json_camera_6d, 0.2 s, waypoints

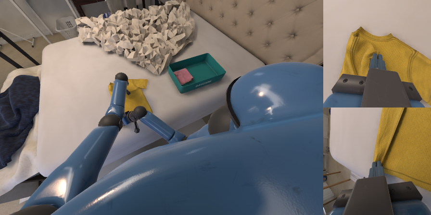R -267 103 742, -67 33 67, 56 -36 74, 2. L -332 -177 886, -36 2 93, 87 -36 35, 3. Base. Camera 735, 0 -47 -88
{"right": {"position": [-0.267, 0.103, 0.742], "rotation": [-0.489, -0.871, -0.053, 0.563, -0.361, 0.743], "gripper": 0.002}, "left": {"position": [-0.332, -0.177, 0.886], "rotation": [-0.343, -0.933, -0.111, 0.867, -0.360, 0.346], "gripper": 0.003}, "base": [0.000, 0.000, 0.000]}

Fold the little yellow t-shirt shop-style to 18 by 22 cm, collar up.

{"right": {"position": [-0.269, 0.104, 0.739], "rotation": [-0.489, -0.871, -0.052, 0.563, -0.361, 0.743], "gripper": 0.017}, "left": {"position": [-0.334, -0.176, 0.885], "rotation": [-0.342, -0.933, -0.111, 0.867, -0.359, 0.346], "gripper": 0.019}, "base": [0.000, 0.000, 0.000]}
